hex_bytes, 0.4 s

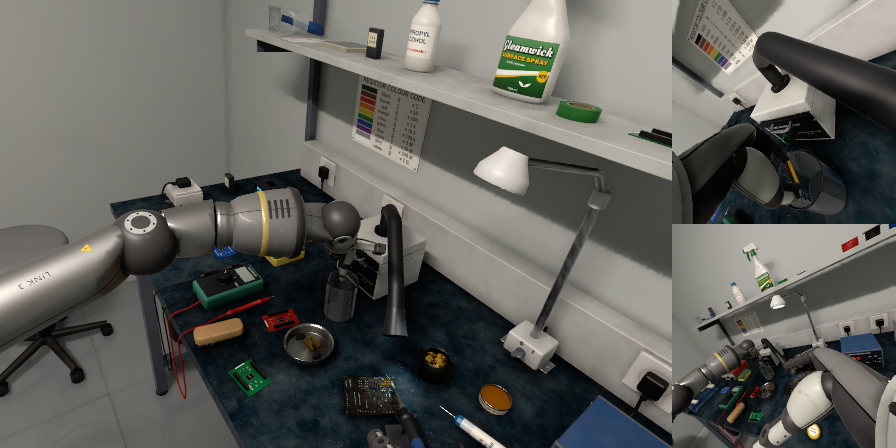R 25 290 149, -57 44 69, 78 2 63, 81, tips 13 -10 103, 18 89 104, 3 90 105, -11 90 102, -24 88 86. L 73 529 713, 0 100 1, -17 1 -98, 16, tips 12 -19 104, 13 -58 105, 6 -37 59, -8 -34 53, -18 -33 48. Camera 646, 5 50 86, 99 -10 0

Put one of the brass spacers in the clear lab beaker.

80080080080080080000080080080080080080080080080080080080080080080080380185A800800800FD3800800800800800800800800800800800800800800800
